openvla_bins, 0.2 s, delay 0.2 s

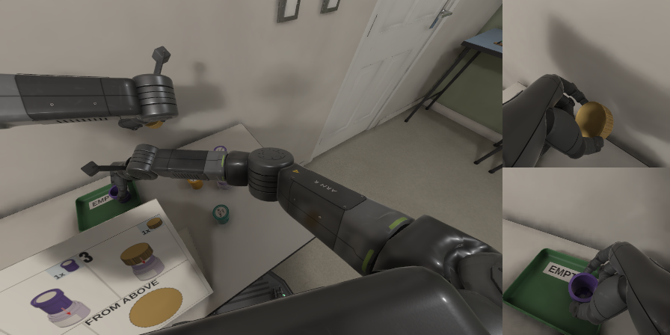R -419 72 580, -45 77 45, -62 -64 46, 30, tips 16 15 125, 16 76 125, 6 45 63, -10 43 56, -22 42 51. L -291 -144 529, -8 6 99, 99 15 7, 34, tips 16 -12 124, 16 -77 125, 6 -45 62, -10 -42 56, -22 -42 51. Base. Camera 567, 1 -59 -81

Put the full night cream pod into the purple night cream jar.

128 123 121 128 128 128 121 127 127 128 128 130 128 128 128 130 128 127 131 129 128 131 128 128 128 128 128 128 52 128 128 128 128 128 128 128 128 128 128 128 128 128 128 128 128 128 128
